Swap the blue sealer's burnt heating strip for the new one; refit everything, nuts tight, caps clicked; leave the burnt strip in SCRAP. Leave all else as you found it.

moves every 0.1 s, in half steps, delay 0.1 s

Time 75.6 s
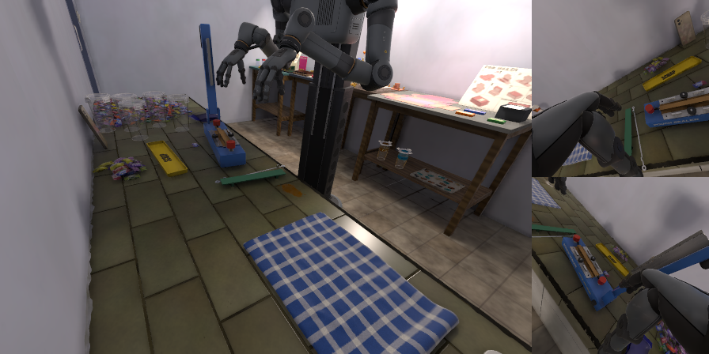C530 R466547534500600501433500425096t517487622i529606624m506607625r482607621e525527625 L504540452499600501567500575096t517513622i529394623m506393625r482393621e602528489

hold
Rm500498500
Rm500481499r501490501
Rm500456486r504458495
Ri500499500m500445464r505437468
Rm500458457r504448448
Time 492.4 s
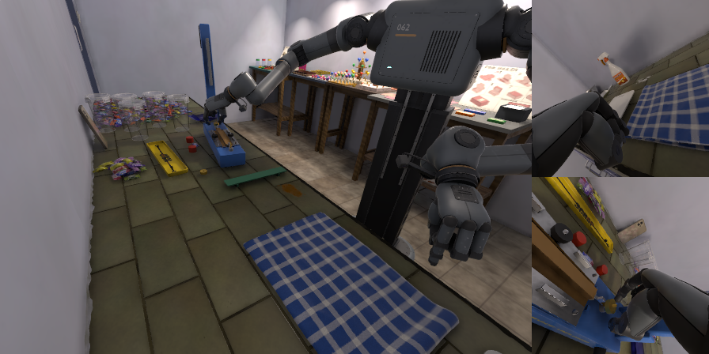C530 R447581503482587547402490481015t517524624i525568625m506544575r487540566e538516551 L578582324489594468530534589000t524456581i524453624m506456575r487459567e681545375

R539498452t501501500
R537496496
R510500548
R481502570e514466529
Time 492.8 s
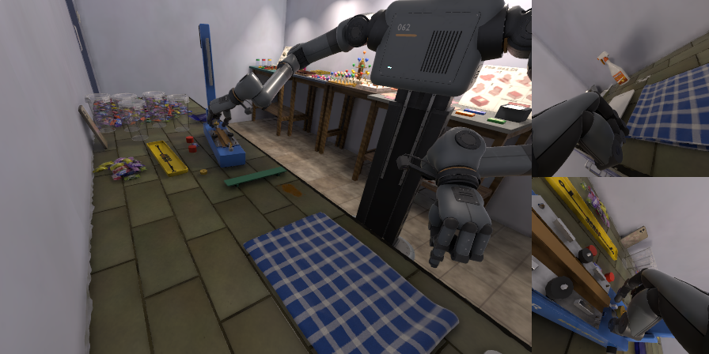C530 R453581498481586547402489481016t517524624i526569625m506544575r487540566e539518551 L578582323489594468530534589000t524456581i524453624m506456575r487459567e681545375

R463502547
R463500504
R490500454
R519498430
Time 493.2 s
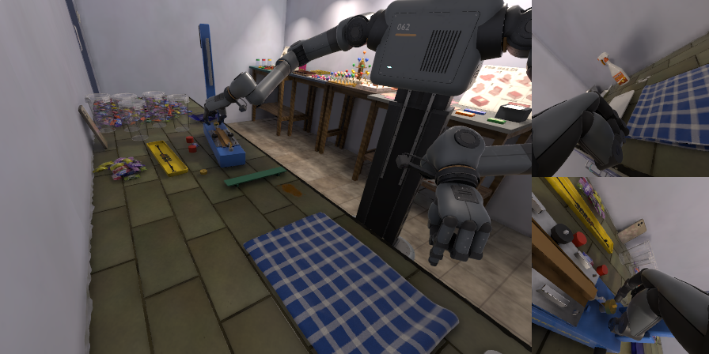C530 R447581501482586547402490481016t516524624i525568625m506544575r487540566e537517549 L578582324489594468531534589000t524456581i524453624m506456575r487459567e681545375

R538498450
R536496494
R512502547
R481502572e514466531
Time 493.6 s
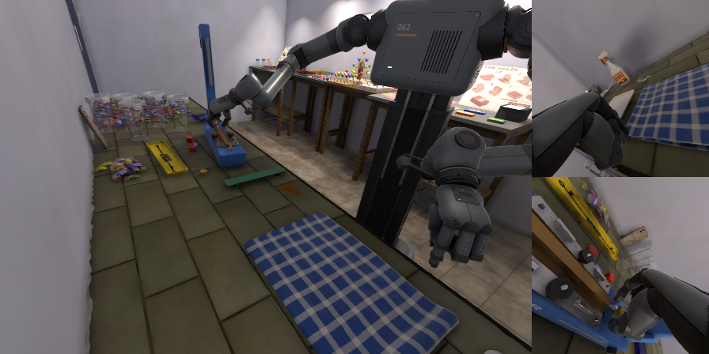C530 R453581496481586547402489481016t517524624i525568625m506544575r487540566e538519549 L578583323489594468530534589000t524456581i524453624m506456575r487459567e681545375

R463500547e497480508
R463500504
R489498455
R519498428
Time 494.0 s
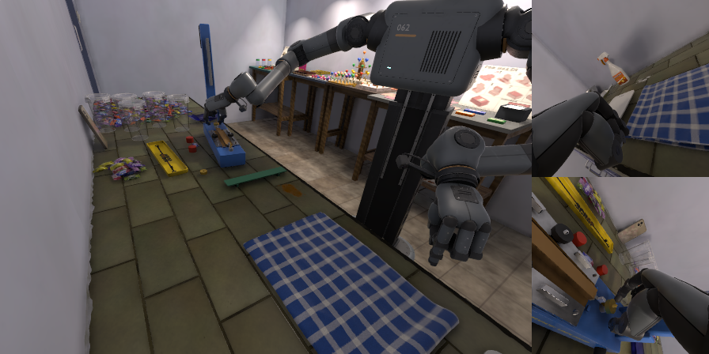C530 R447581501482586547402490481016t516524624i525568625m506544575r487540566e537517549 L578582324489594468531534589000t524456581i524453624m506456575r487459567e681545375

R536498451
R536498494
R512500547
R481500572e514466529
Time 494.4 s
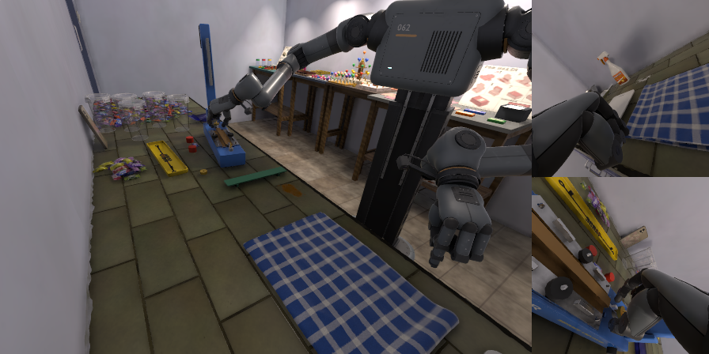C530 R453581498481586547402489481016t517524624i525569625m506544575r487540566e539518551 L578582323489594468530534589000t524456581i524453624m506456575r487459567e681545375

R464500549e499480507
R463502504e485504484
R490500452e483522472
R519498428e486528471
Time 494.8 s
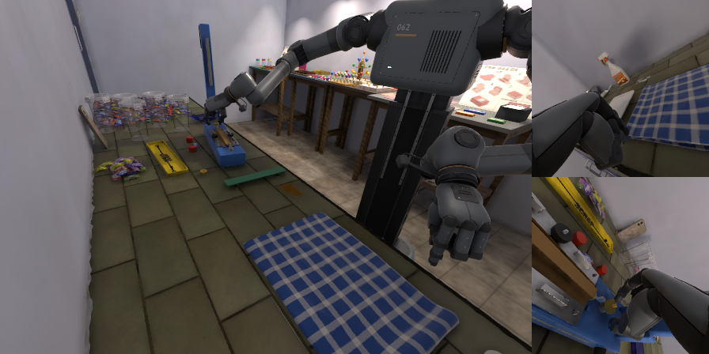C530 R447582501482586547402490481016t516524624i525568625m506544575r487540566e537517549 L578582324489594468531534589000t524456581i524453624m506456575r487459567e681545375

R538498450e498514490
R536498494t503504499
R512500547t501502500
R481500572
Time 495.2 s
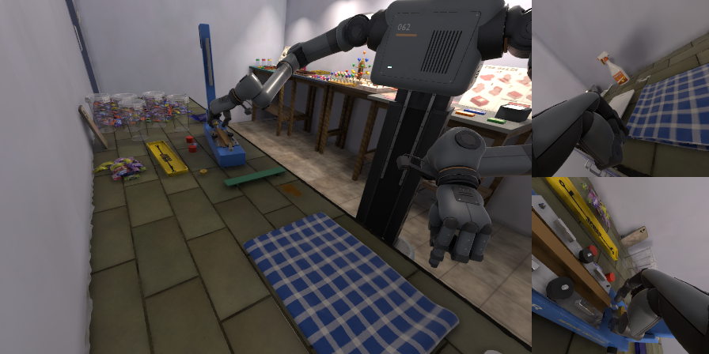C530 R453581496481586547402490481015t517524623i525568625m506544575r487540566e537518549 L578583323489594468530534589000t524456581i524453624m506456575r487459567e681545375

R463502547
R463500504
R490498454
R519498430t500499500
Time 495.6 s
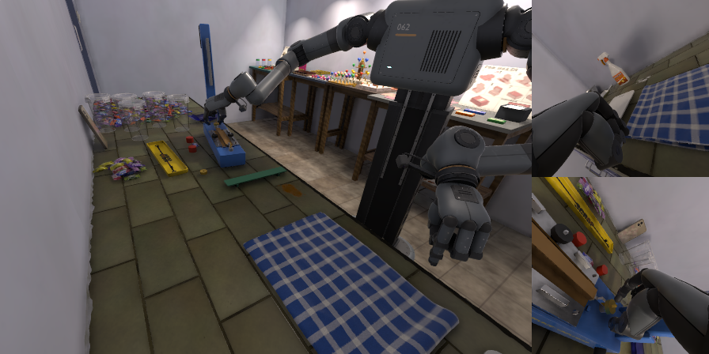C530 R447581501482586547402490481015t516524624i525568625m506544575r487540566e537517549 L578582324489594468531534589000t524456581i524453624m506456575r487459567e681545375

R538498450
R540498486t503504499e506494510
R525502507
R509500505t500501500
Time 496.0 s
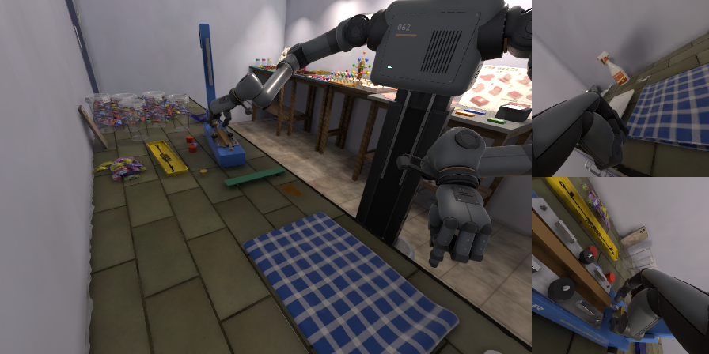C530 R454581495481586547402489481015t517525623i525568625m506544575r487540566e538518549 L578582324489594468530534589000t524456581i524453624m506456575r487459567e681545375

hold
R500500500
R499500507
R485500538
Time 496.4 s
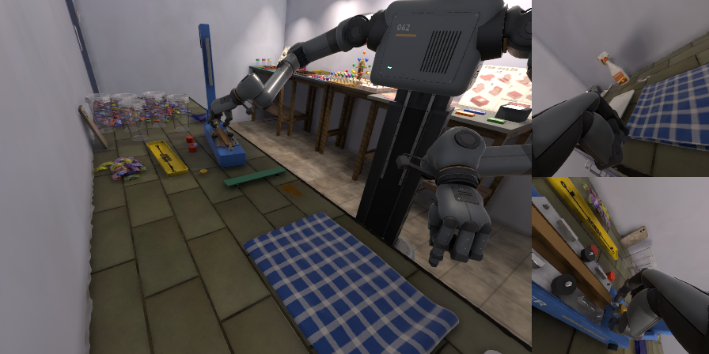C530 R454581496482586547402490481015t517525624i525568625m506544575r487540566e538518550 L578582324489594468530534589000t524456581i524453624m506456575r487459567e681545375

R470500566
R464500549
R468500506
R493500455
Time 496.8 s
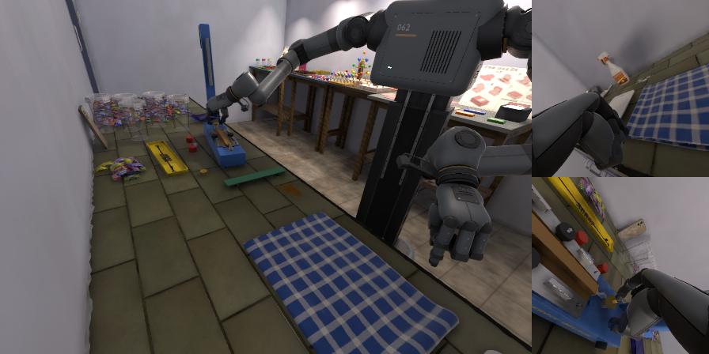C530 R448581505482587547402490481015t517525624i525568625m506544575r487540566e539515552 L578582324489594468530534589000t524456581i524453624m506456575r487459567e681545375

R519500428
R534498450500500500500e496512489
R532496494e507490512
R508500546e516474528
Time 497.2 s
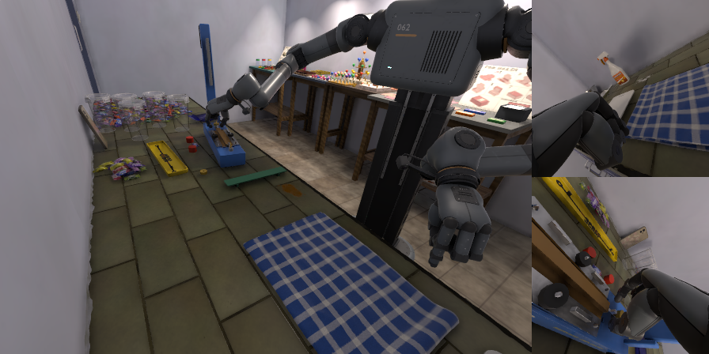C530 R453581495482586547402490481015t517524624i525568625m506544575r487540566e537518549 L578583323489594468530534589000t524456581i524453624m506456575r487459567e681545375

R482500568e516472528
R480502532e504488509
R493502483
R499498470
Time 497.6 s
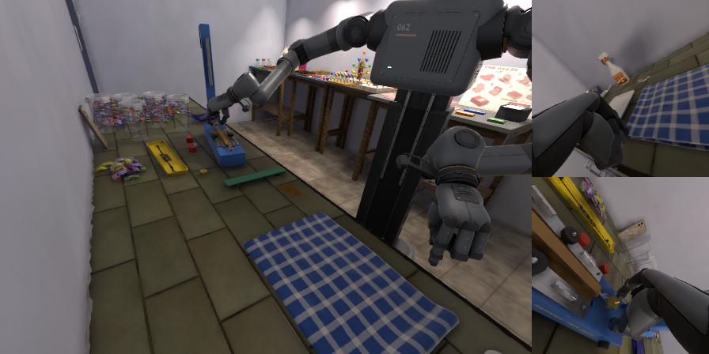C530 R450581501482587546402490481015t517525624i525568625m506544575r487540566e538516551 L578582324489594468531534589000t524456581i524453624m506456575r487459567e681545375

R500498485
hold
hold
hold
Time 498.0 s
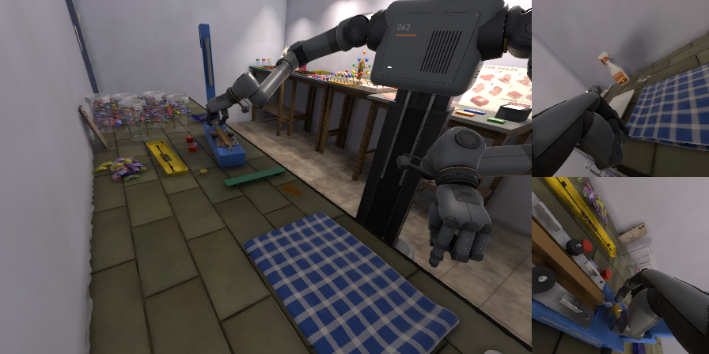C530 R450581499482587547402490481015t517525624i525568625m506544575r487540566e537517550 L578582324489594468530534589000t524456581i524453624m506456575r487459567e681545375

hold
hold
R518500486
R529500480
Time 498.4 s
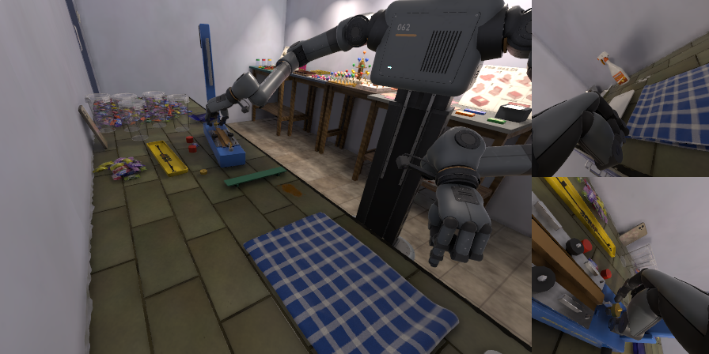C530 R451581498482587547402490481015t517525624i525568625m506544575r487540566e538517550 L578582324489594468530534589000t524456581i524453624m506456575r487459567e681545375

R509502518
R480502558
R464500549
R464500508
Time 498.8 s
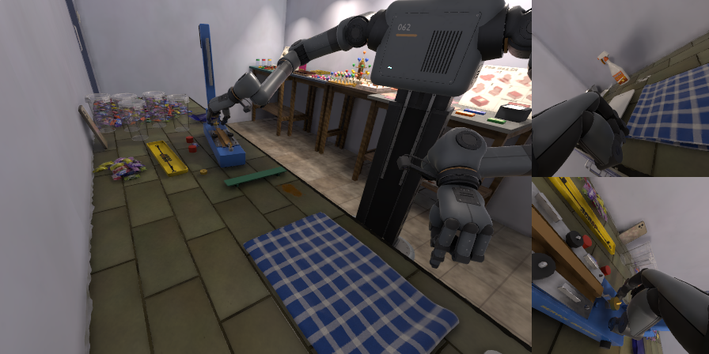C530 R450581504482586547402490481015t517525624i526569625m506544575r487540566e539515552 L578583323489594468530534589000t524456581i524453624m506456575r487459567e682545375

R489500457e480518471
R519500428e484522472
R536498451
R536496494
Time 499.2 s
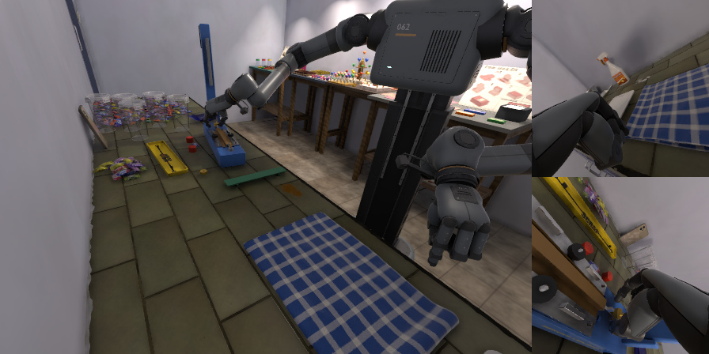C530 R451581495482587547402490481016t516524624i525568625m506544575r487540566e536518548 L578582323489594468531534589000t524456581i524453624m506456575r487459567e681545375

R512500547 L503498501
R481500572 L501498502
R464502549
R463502504 L498500501
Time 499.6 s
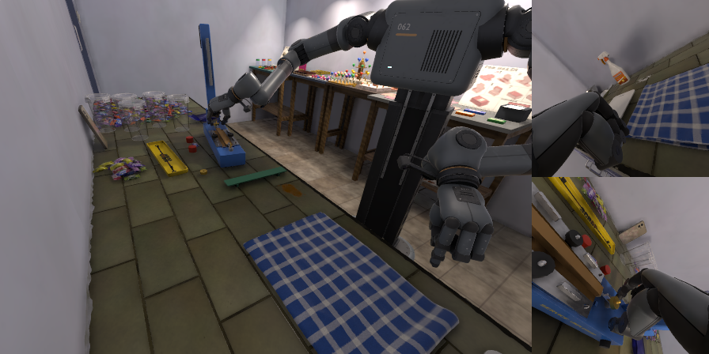C530 R449581505482587547402490481015t517525624i525569625m506544575r487540566e539515552 L578582324489594468530534589000t524456581i524453624m506456575r487459567e681545375

R488498453
R519498430
R536498451e497510493
R536496492e508490514
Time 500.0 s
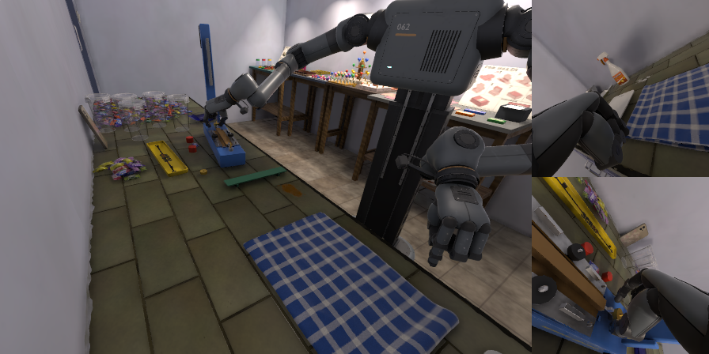C530 R450582495482587547402490481017t516523624i525568625m506544575r487540566e537519548 L578582324489594468531534589000t524456581i524453624m506456575r487459567e681545375

R510500546e516474530
R481500570e516468530
R465502548
R468502506
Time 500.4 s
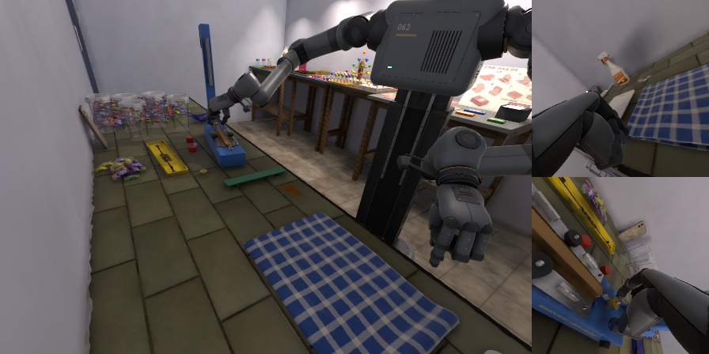C530 R450581504482586547402490481015t517525624i525569625m506544575r487540566e539514552 L578582324489594468530534589000t524456581i524453624m506456575r487459567e681545375

R493498455
R518498431
R519498467
R510498513
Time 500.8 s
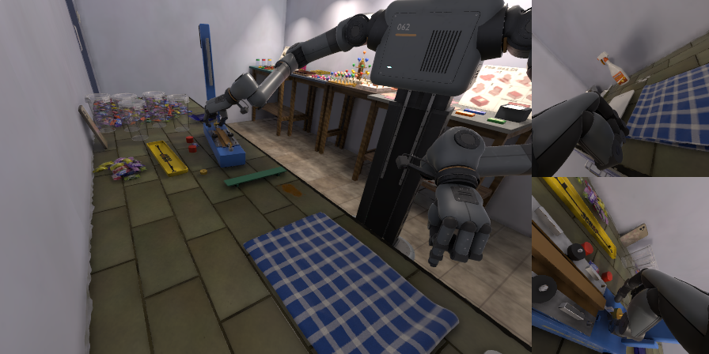C530 R450581496482586547402490481016t516524624i525568625m506544575r487540566e536518548 L578583323489594468530534589000t524456581i524453624m506456575r487459567e681545375

R503500529
R500500515
hold
hold
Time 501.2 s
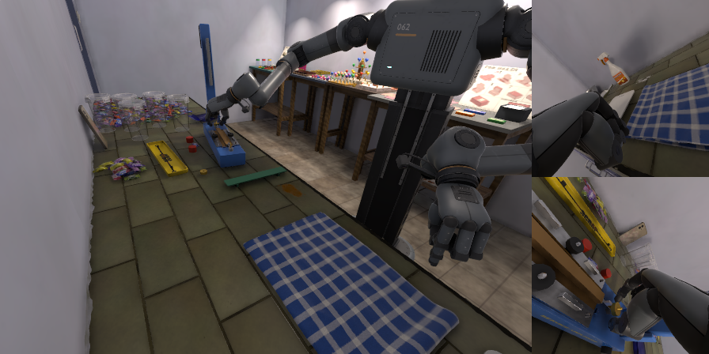C530 R450581500482587547402490481015t517525624i525568625m506544575r487540566e538517550 L578582324489594468530534589000t524456581i524453624m506456575r487459567e681545375

hold
hold
hold
R501500502492490497500
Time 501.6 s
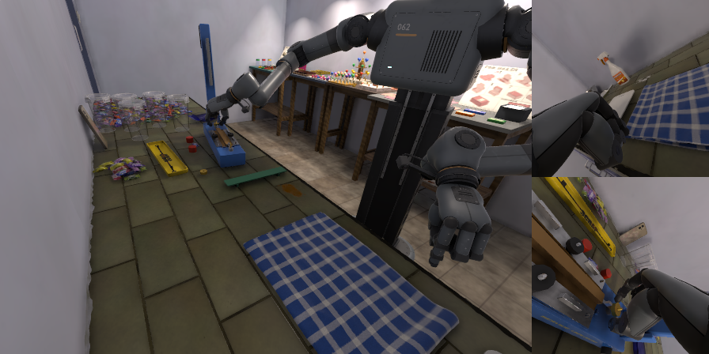C530 R450581500482587547402490481015t517525624i525568625m506544575r487540566e538517550 L578582324489594468530534589000t524456581i524453624m506456575r487459567e681545375

R499500503486478491500
R500498504480468487500e513450532
R500498506476462484500
R498500505474460483500
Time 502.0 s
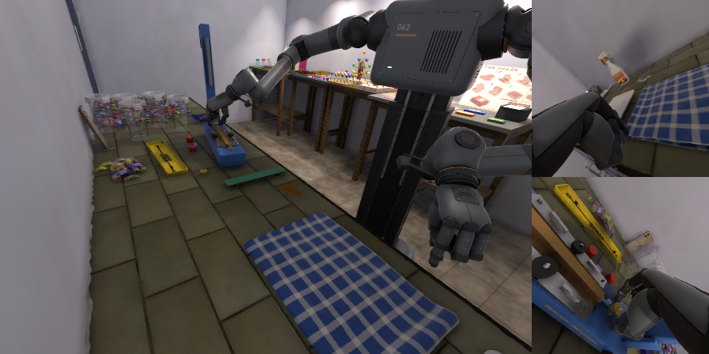C530 R450582500482592533407494465015t517525624i525568625m506544575r487540566e540511554 L578582324489594468530534589000t524456581i524453624m506456575r487459567e681545375

R497500503474462483500t500503500i500498500
R497498503477466485500t500505500i499492500
R497498503483474490500t500505500i499491500
R498498501t500505500i500495500
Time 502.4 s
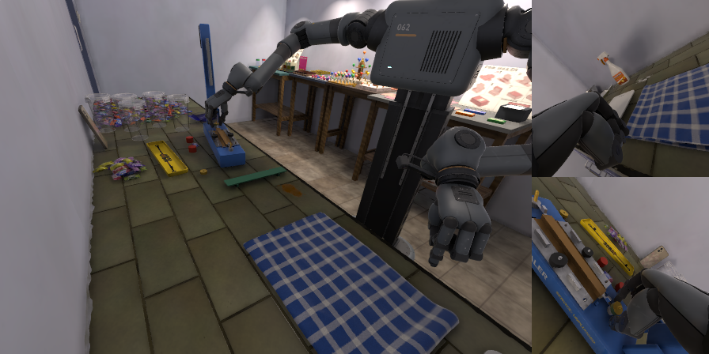C530 R450582500487599511420497440009t517529624i525563625m506544575r487540566e539495557 L578582324489594468530534589000t524456581i524453624m506456575r487459567e681545375

R500498500497496497500t500501500i500498500
Rt500508498i499492497m500500499r500500499
Rt502515495i499485494m500500497r500500497
Rt502520493i498480491
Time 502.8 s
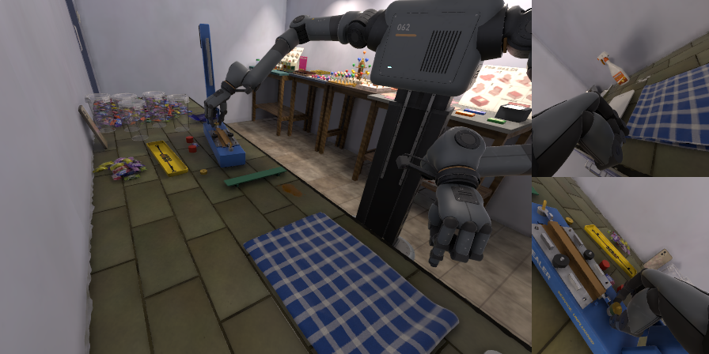C530 R450582500489599510421497439007t517530624i525562625m506544574r487540566e538493556 L578582324489594468530534589000t524456581i524453624m506456575r487459567e681545375

R502500499500504500500m500500497r500500497
R502500499500522500500i498480493m500500497r500500497
R502498499500540500500m500500497r500500497
R500498500500550500500m500500497r500500497
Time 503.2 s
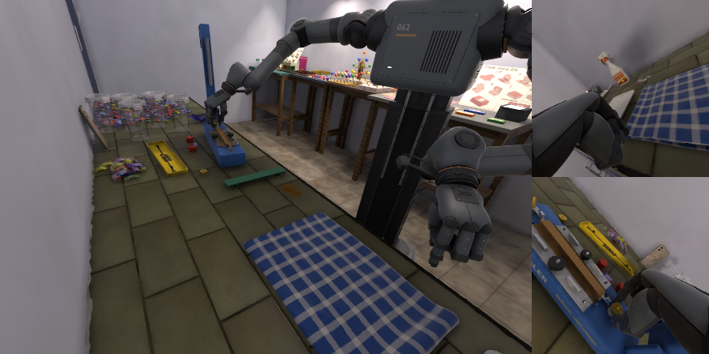C530 R450582500490599511415497448005t515531623i525561625m506544570r487540562e540496557 L578582324489594468530534589000t524456581i524453624m506456575r487459567e681545375

R500500500500552500500
R502498499502552499500t507519494m500500497r500501497e497540488
R502498499502552499500
R502500499502552499500
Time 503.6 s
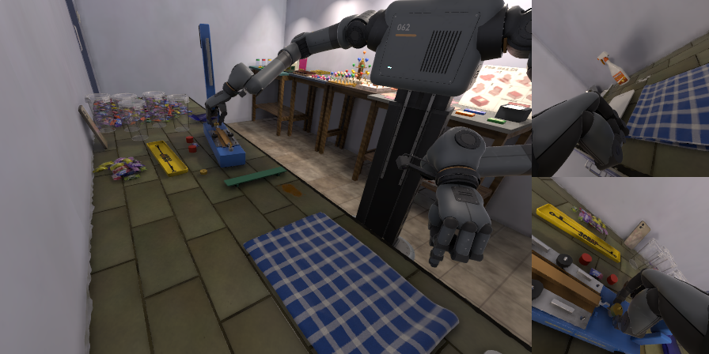C530 R450582500494599514401497483005t512531623i525560625m506544567r487540559e541508557 L578582324489594468530534589000t524456581i524453624m506456575r487459567e681545375

R502498499502548499500t509519494m500500497r500501499
R502498499502530499500
hold
Rt510519494i498482492m500501499r500501499
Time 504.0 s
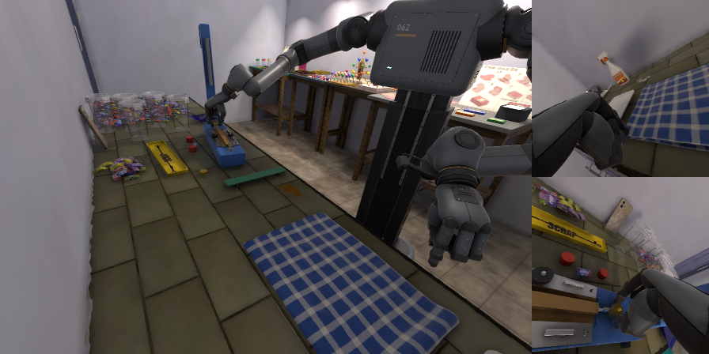C530 R450582500498599515401497511005t512531623i525560625m506544564r487542557e539515552 L578582324489594468531534589000t524456581i524453624m506456575r487459567e681545375

hold
R502498499500500500500
hold
Rt509515496i499486495
Rt503505499i500495498
Rt500499500i500501500
Rt500499500i500501500
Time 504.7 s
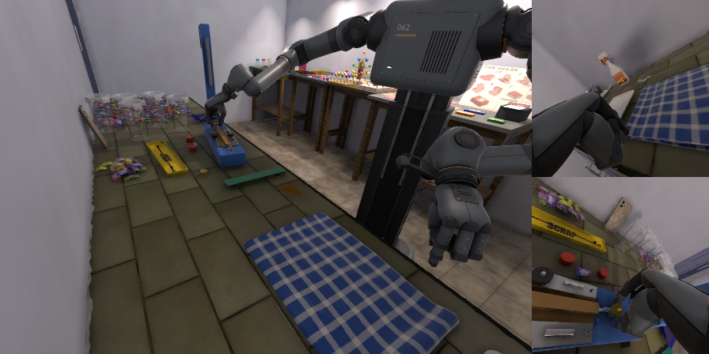C530 R450582500498599515401497511007t512530623i525562625m506545563r486542556e539515552 L578582324489594468530534589000t524456581i524453624m506456575r487459567e681545375

Rt500498500i500501500
R501500502t500498500i500502500
R501500502t501494500i500505500m500499502r500499502
Rt503495500i501507500m500499506r500499505
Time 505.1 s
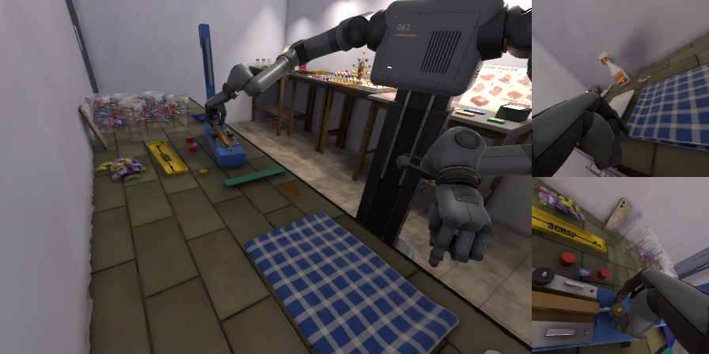C530 R450582500498599515401497511010t512528623i525564625m506545563r486542556e539515552 L578582324489594468530534589000t524456581i524453624m506456575r487459567e681545375

Rt504496500r500499505
Rt503499500i500502500m500500506r500499506
Rt502500500m500500506r500499505
Rm500500505r500499504
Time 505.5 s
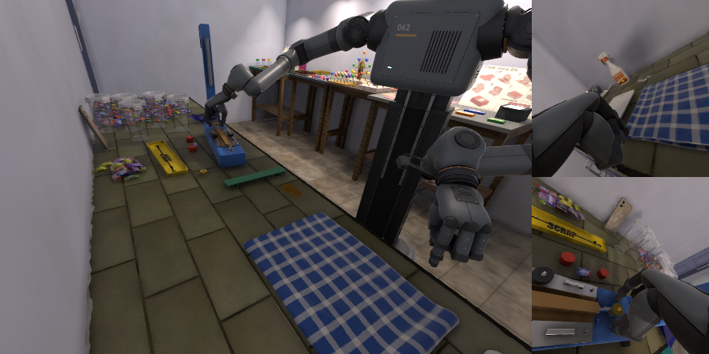C530 R450582500498599515401497511017t516523623i526570625m506544570r487541563e539515552 L578582324489594468530534589000t524456581i524453624m506456575r487459567e681545375

Rr500500503
Rm500500502
hold
R500496500
R500484500
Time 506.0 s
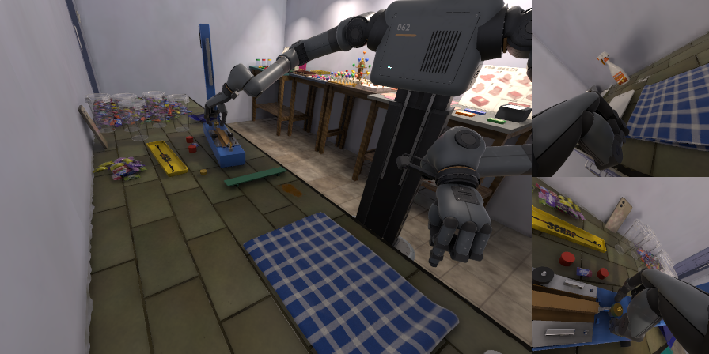C530 R450581500498599515401497511017t516523623i526569625m506544575r487541567e539515552 L578582324489594468530534589000t524456581i524453624m506456575r487459567e681545375

R501468497
R502456484500498500500
R501454465497496499500t500498501i500501500e484480493
R501474433495492498500
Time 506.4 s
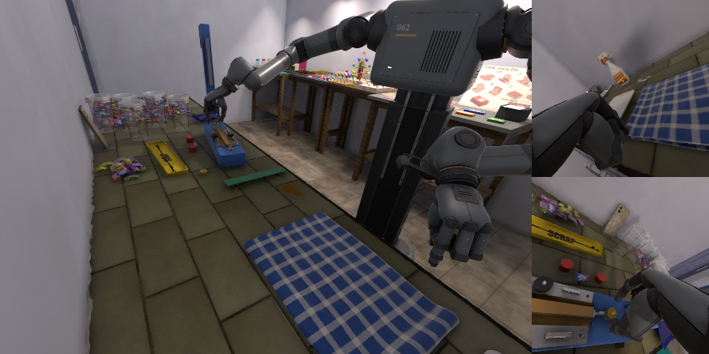C530 R450573496498599514401497510017t516523623i526569625m506544575r487541567e538511552 L578582324489594468530534589000t524456581i524453624m506456575r487459567e681545375

R503498404495490498500t501499500
R503514385495488498500i500501500
R502518376493488499500
R505520373491486499500
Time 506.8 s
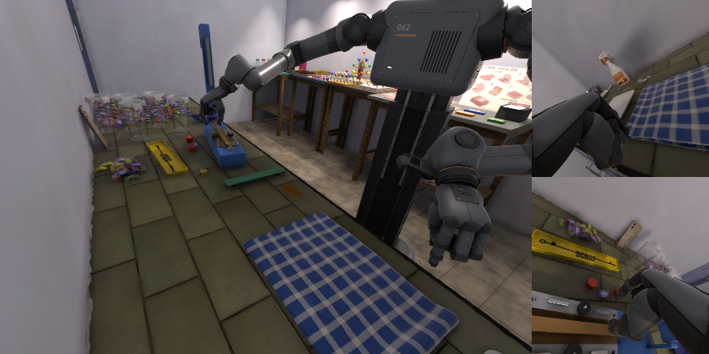C530 R451574477499599511400499503019t517522623i526571625m506544575r487541567e533516545 L578582324489594468530534589000t524456581i524453624m506456575r487459567e681545375

R505518373491486499500
R505518373491486499500
R505518373493486499500
R504520376493486499500 L500500500
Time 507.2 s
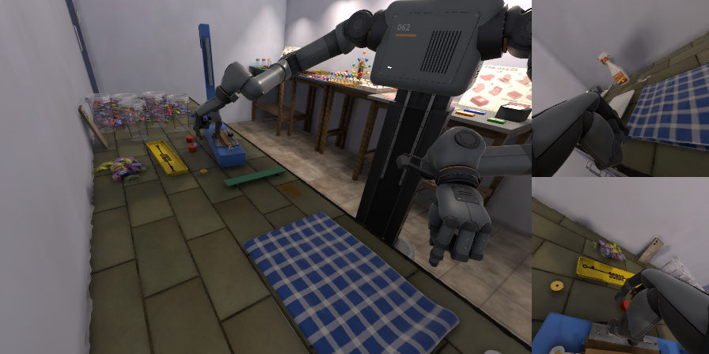C530 R452579446500600505400500492019t517522623i526571625m506544575r487541567e526528523 L578582324489594468530534589000t524456581i524453624m506456575r487459567e681545375

R505522382491488499500
R503538406494490500500e495518429
R504552434496494500500
R501552465496496500500
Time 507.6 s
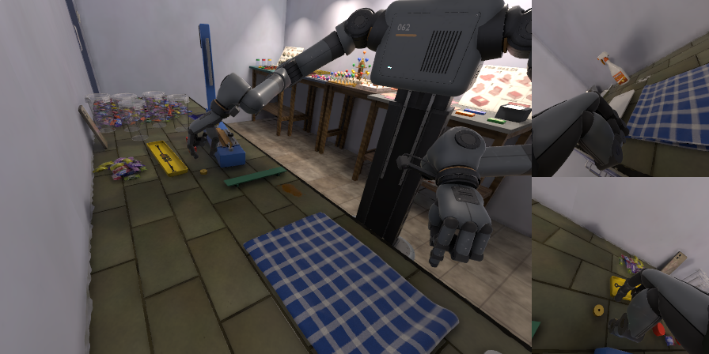C530 R453587425500600501401501485019t517522623i526571625m506544575r487541567e524533506 L578582324489594468530534589000t524456581i524453624m506456575r487459567e681545375

R500542489
R500522500
R501508502
hold
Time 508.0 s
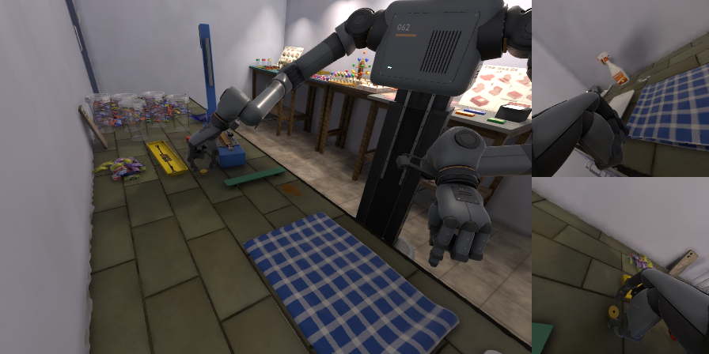C530 R453593423500600499401500484019t517522623i526571625m506544575r487541567e525535504 L578582324489594468530534589000t524456581i524453624m506456575r487459567e681545375

hold
hold
R497508503
R494516507
R496520506
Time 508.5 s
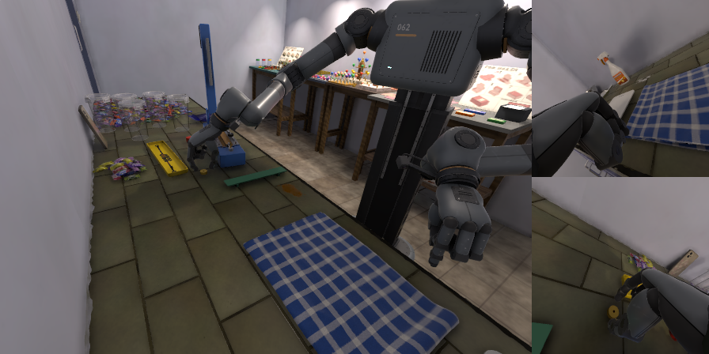C530 R452594423500600499401500484019t517522623i526571625m506544575r487541567e526535504 L578582324489594468530534589000t524456581i524453624m506456575r487459567e681545375

R499518503t500502500i500497500
R502514499t500508500i499491500
Rt500511500i499488500
Rt500503500i500495499
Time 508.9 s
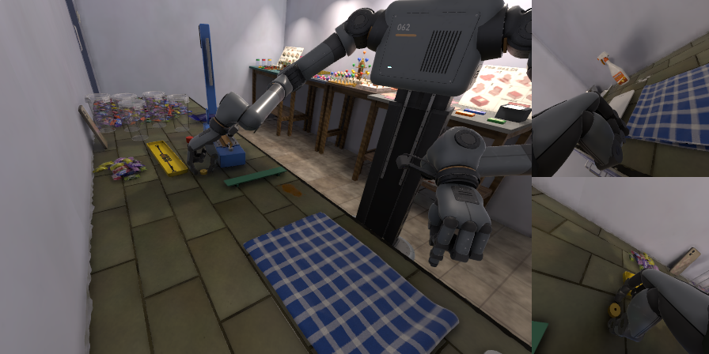C530 R452596424500600499401500484016t517524623i526569625m506544575r487541567e526536503 L578582324489594468530534589000t524456581i524453624m506456575r487459567e681545375

Rt500504499i499494498m500500499r500500499
Rt501508497i499490496m500500497r500500497
Rt501513497i499487496
Rm500500497r500500497
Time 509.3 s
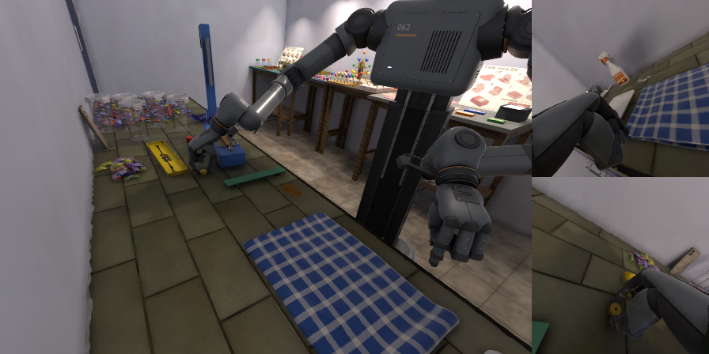C530 R452596424500600499401500484007t517530623i525562624m506544573r487541565e526536503 L578582324489594468530534589000t524456581i524453624m506456575r487459567e681545375

Rt502511497m500500497r500500497
Rm500500497r500500497
Rm500500497r500500497
R500498500
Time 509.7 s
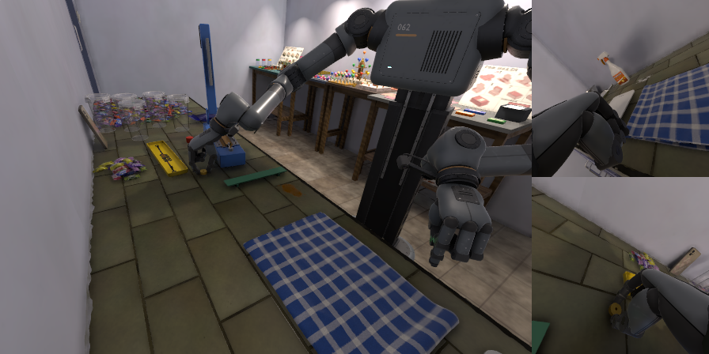C530 R452596424500600499401500484006t516531623i525562624m506544570r487541562e526536503 L578582324489594468530534589000t524456581i524453624m506456575r487459567e681545375

R501488502m500500497r500501497
R500480500
R500478500m500500497r500501498
R500486500
